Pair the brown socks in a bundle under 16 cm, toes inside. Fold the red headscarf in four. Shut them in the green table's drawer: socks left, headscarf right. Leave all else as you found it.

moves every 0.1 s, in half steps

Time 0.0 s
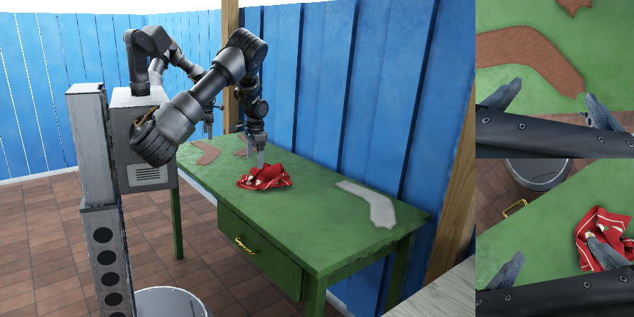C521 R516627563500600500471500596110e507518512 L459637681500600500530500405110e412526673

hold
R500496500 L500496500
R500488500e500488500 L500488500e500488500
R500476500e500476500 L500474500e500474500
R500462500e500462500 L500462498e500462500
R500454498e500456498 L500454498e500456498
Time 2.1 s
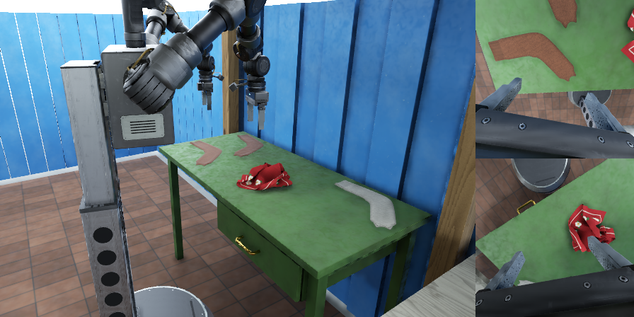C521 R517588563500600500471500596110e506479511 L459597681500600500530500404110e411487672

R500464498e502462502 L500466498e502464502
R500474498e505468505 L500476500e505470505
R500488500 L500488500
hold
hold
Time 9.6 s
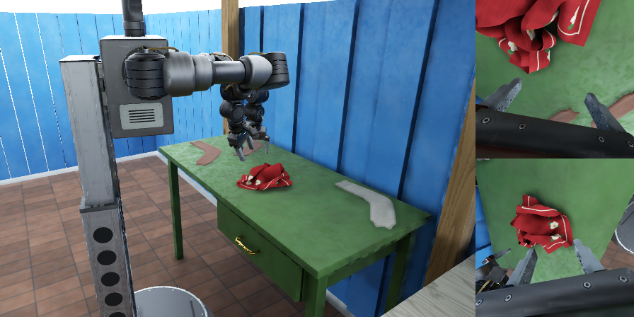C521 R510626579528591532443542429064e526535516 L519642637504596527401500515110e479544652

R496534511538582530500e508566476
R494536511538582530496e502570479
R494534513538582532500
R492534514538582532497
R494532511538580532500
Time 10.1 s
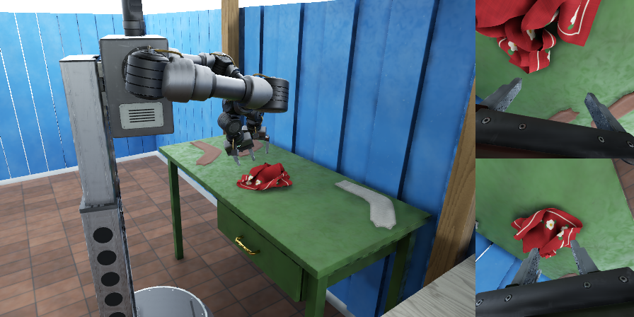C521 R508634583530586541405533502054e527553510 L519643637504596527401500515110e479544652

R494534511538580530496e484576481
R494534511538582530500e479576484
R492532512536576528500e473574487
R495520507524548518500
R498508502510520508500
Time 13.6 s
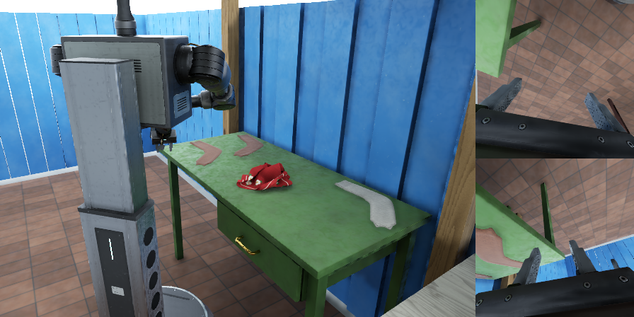C521 R410642640483581556404500471050e484571609 L373642677479596518434500425110e338544651

R502500500 B521500499
B532500499
B542500499
B551500500
B559500500
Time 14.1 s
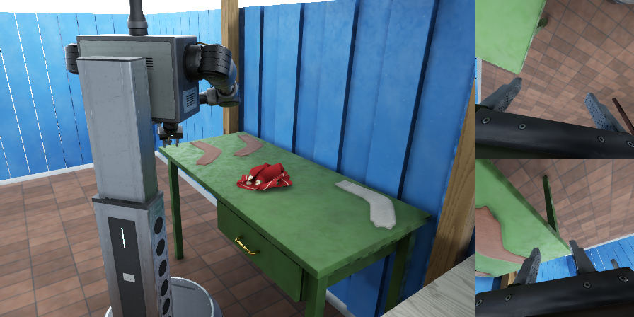C521 R415642659483581556404500471050e489571625 L378642697479596518434500425110e343544668

B564500500
B567500500
B569500500
B570500500
B568500500
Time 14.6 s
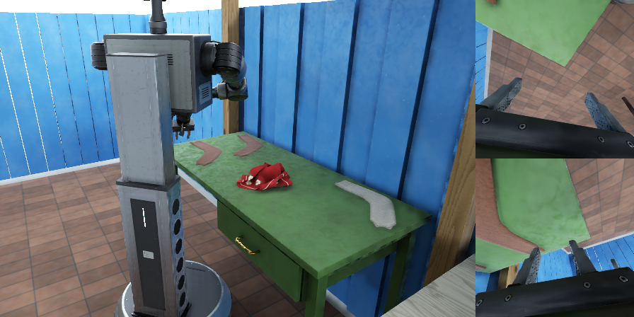C521 R425642693483581555404500471050e498571659 L388642731479596518434500425110e352544701

B564500500
B557500500
B551500499
B541500500
B531500500
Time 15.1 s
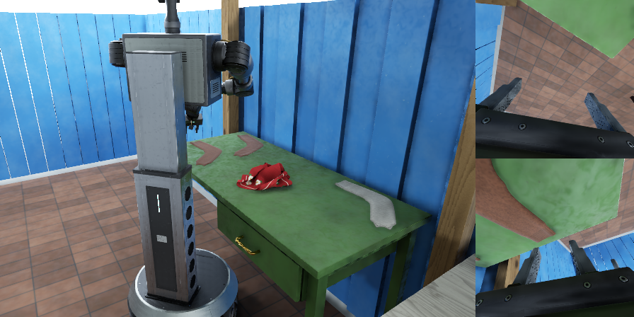C521 R432643719483582555404500471050e506571686 L395643757479596518434500425110e360544729

B521500500
hold
R499496496502500500500 B502500494
B499500484
R499498496 B500500469
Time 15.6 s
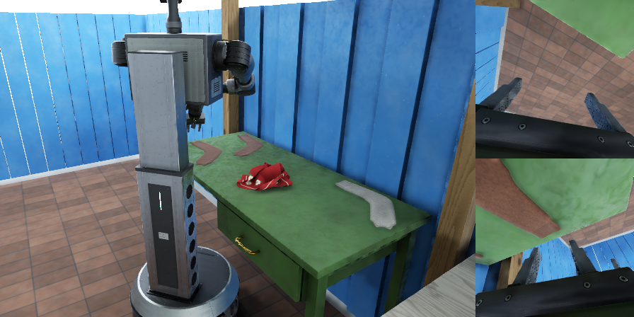C521 R435642722485581556403500474050e509571690 L399642760480596519432500427110e363544735

R504502501 L504500501 B500500456
L507502503 B500500445
R506500501 L506500501 B500500436
L504498497 B500500428
B500500422
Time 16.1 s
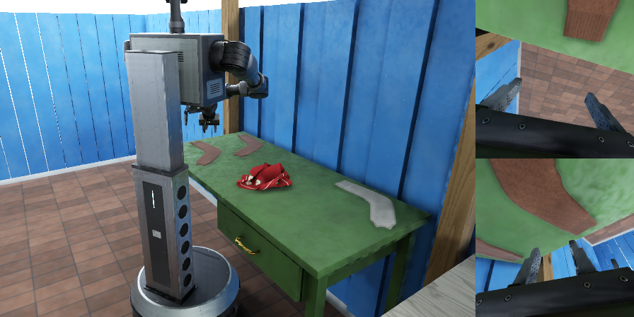C521 R461642718497581558400500496050e524571673 L435642764485596523418500443110e391544746

B500500421
B500500420
B500500422
L500500500 B500500425
B500500432
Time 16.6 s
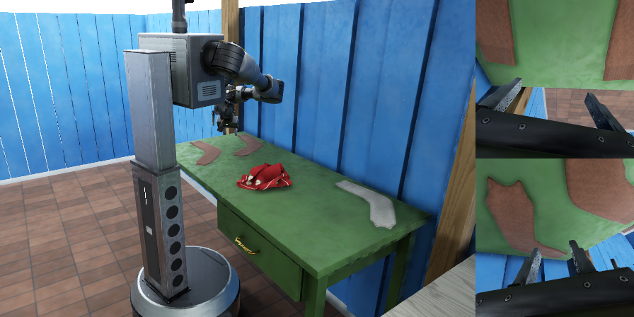C521 R491642706513581557403500523050e539571645 L478643757491596526405500468110e431544752

B500500441
B500500451
L496500501 B500500463
B500500475
R496500501 L496500503
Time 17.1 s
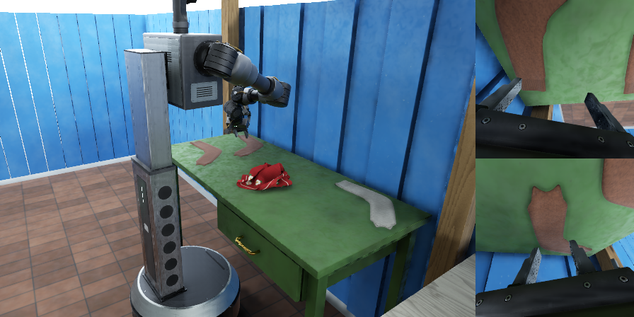C521 R504642697521581554407500537050e544571627 L499642749495596527402500482110e455544750

R496500503 L496500503
R496500503
hold
hold
hold
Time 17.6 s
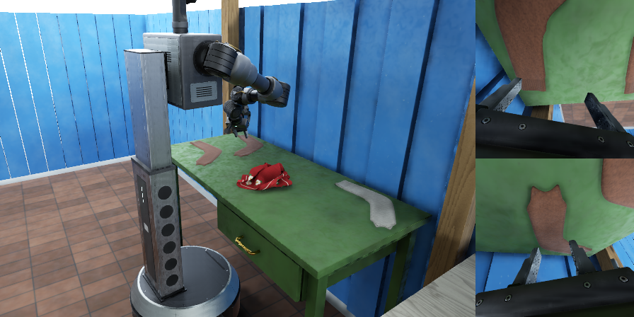C521 R504642697521581554407500537050e543571627 L498643750495596527402500482110e455544750

R502512500 L526510530500500500471
R502522500500502500500 L548524560500502500460
R502530500 L558532573500502500460
R504532501 L552532562502502500460
R502532500 L539532546502502500463
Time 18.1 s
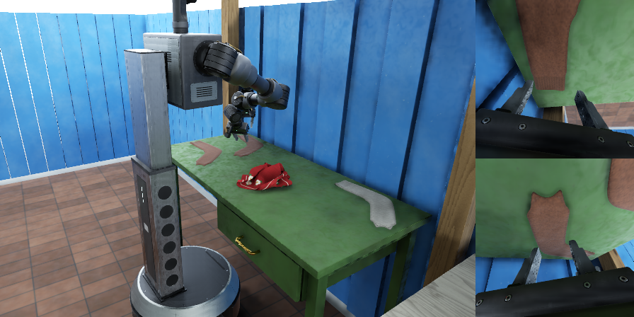C521 R504649697522581554407500538050e543574626 L509649763495596527401499483066e461548745

R500532498 L524532530
R498534498e494506501 L511534514
R498536500e492504503 L503536506
R500536500 L500538502
R500536500 L500538500
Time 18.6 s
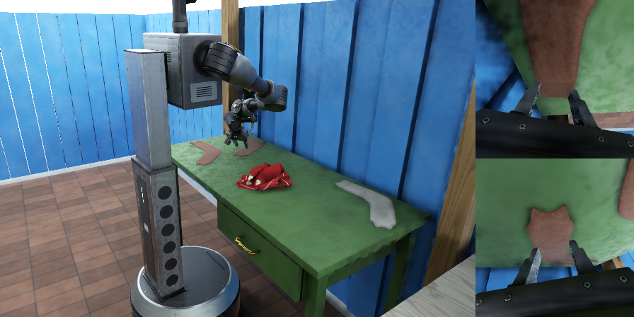C521 R504658697522581554407500538050e541576625 L512658766495596527401500483050e466555740

R502534498 L502536498
R500532498 L500534500
R500532498 L500534500
R498530500e489506504 L500530500
R498518500 L500518500
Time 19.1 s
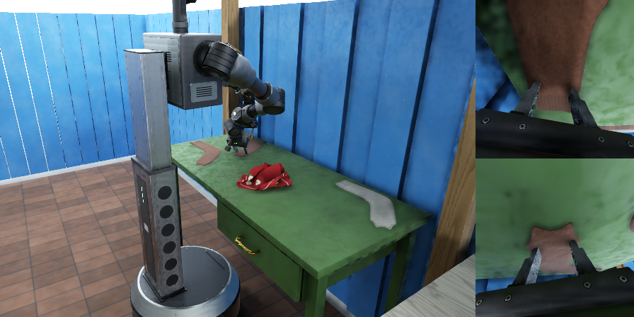C521 R504665697522581554407500538050e539579625 L512666766495596528401500483050e468562735

R500506500
R502506500498500500490 L498506500500500500490
R502506500498500500490 L498506500500500500490
R500506500498500500490 L498506500498500500490
L500506500498500500490
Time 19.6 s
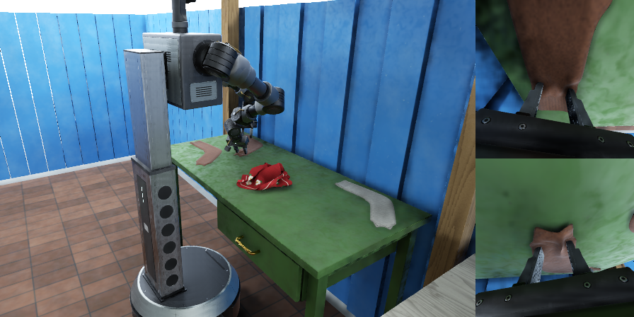C521 R504665697522581554407500538040e539578626 L512666766496596527401500483034e468562735

R502506500498500500490 L500506500500500500490
R502506500498500500490 L500506500500500500490
R502506500498500500490 L500506500500500500490
R502506500498500500490 L500506500498500502490
R502506500500500500490 L500506500498500502490
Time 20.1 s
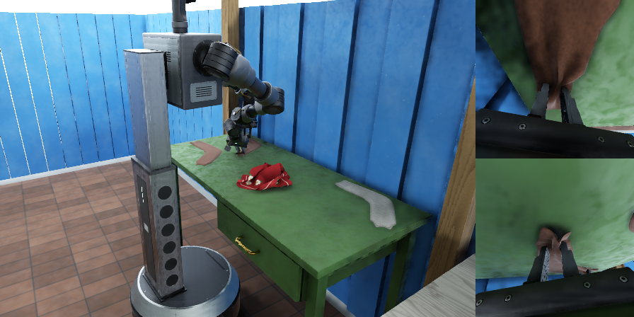C521 R504665697522581554407500538014e539579626 L512666766495596527401500483021e468563735

R502506500500500500490 L500506500500500500490
R502506500498500500495 L500506500500500500490
R502506500498500500495 L498506500500500500494
L498506500500500500495
hold
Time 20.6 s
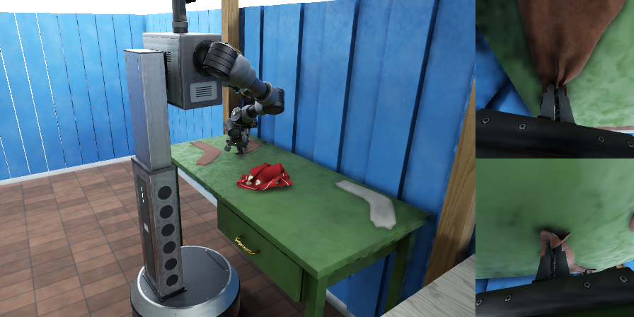C521 R504665697522581554407500538004e539579626 L512666766496596528401500483004e468563735

hold
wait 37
R502478502 L491476504
R503452506e514482501 L479448506
R504440511500494500500e519472505 L470434512500494500500
R500448512500488500500e521468506 L461444509498488500500
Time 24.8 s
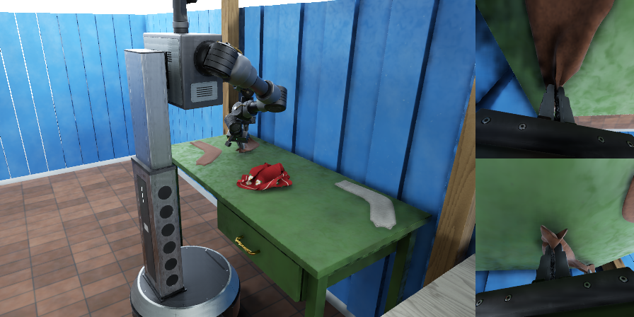C521 R505658698521581554407500536004e541576626 L508658767495596528402500482004e463556742

R503460514500478500500e525462503 L453458511500478500500e466466535
R505472515500472500500e527458503 L447470512500472500500
R507478517500468500500 L442478515500468502500
R503482518500468500500 L444482516498468502500
R501486514500478500500 L463488511500478500500
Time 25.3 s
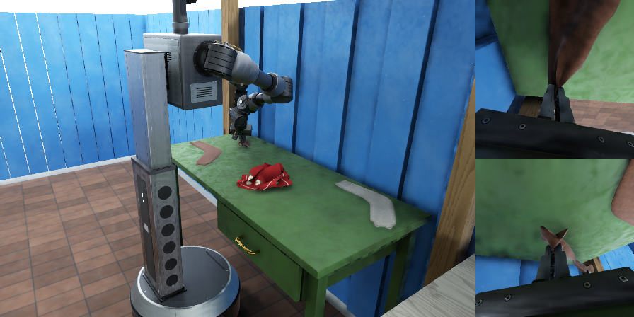C521 R506651702508581558401500514004e547566626 L495650770488596525409500459004e453550750

hold
hold
hold
hold
L500500500
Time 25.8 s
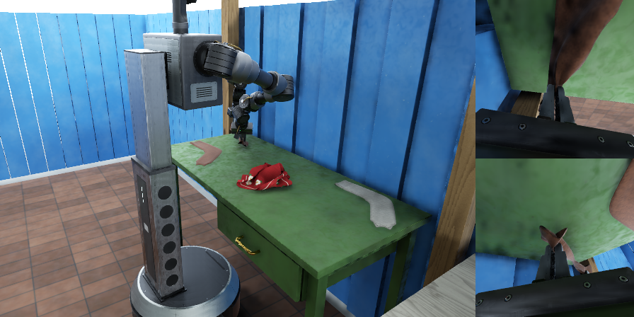C521 R506650703506581558400500510004e548565626 L493650771488596525410500456004e452550751

hold
hold
B493500500
B481500500
B466500500
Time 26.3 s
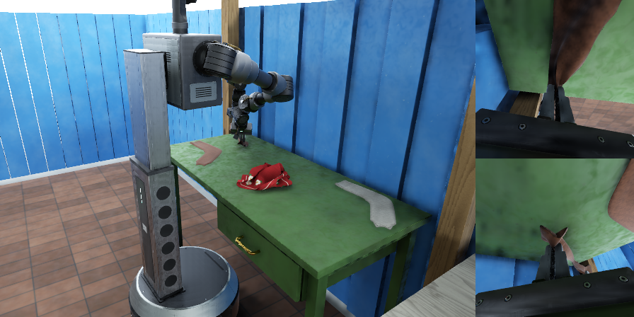C521 R504651702506581558400500510004e546565624 L492651770487596525410500456004e449550749

B453500499
B444500499
B438500499
B436500500
B440500499
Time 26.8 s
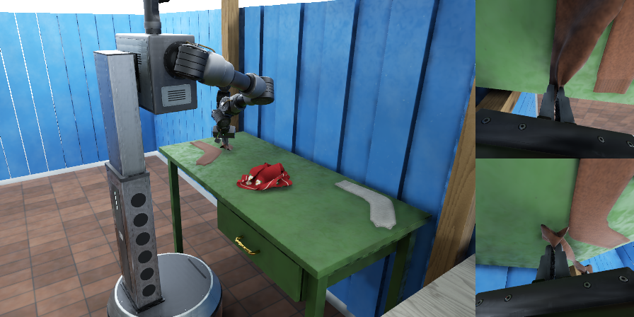C521 R480650684506581558400500510004e523565607 L468649752488596525410500456004e427550732

B448500499
B458500499
B470500500
B485500500
hold
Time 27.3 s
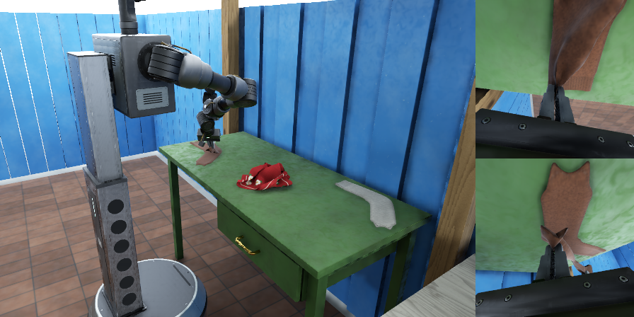C521 R464649672507581558401501510004e507565596 L452649740488596526410501456004e411550721

R507504503498500502500
hold
hold
L495496497500500500500
hold
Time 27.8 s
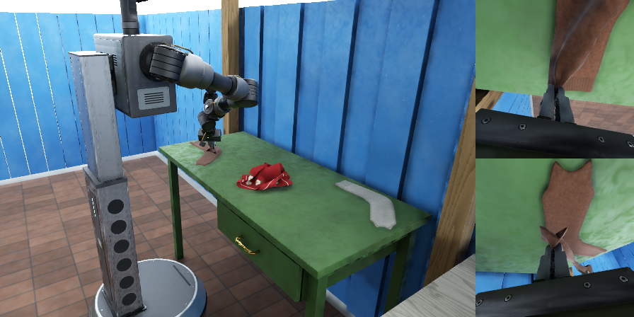C521 R465650672506581558401500510004e508565596 L453650741488596525410500456004e412550721

hold
hold
hold
hold
R495500497 L497500496
